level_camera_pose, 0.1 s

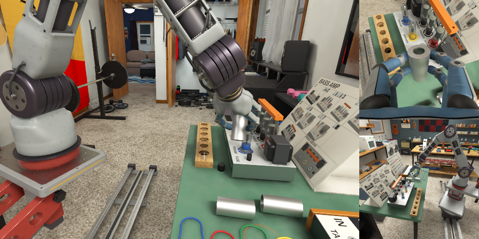R 174 209 570, 39 70 60, 89 -11 -45, 34, tips 18 -24 146, 18 25 146, -18 25 146, -18 -25 146. Camera 391, 0 34 94, 100 -1 0
R543552393539570560589489455034t500500500i500500500m500500500r500500500

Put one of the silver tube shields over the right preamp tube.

R547548396545557568586492450019t500523491i500467485m500465484r500535484
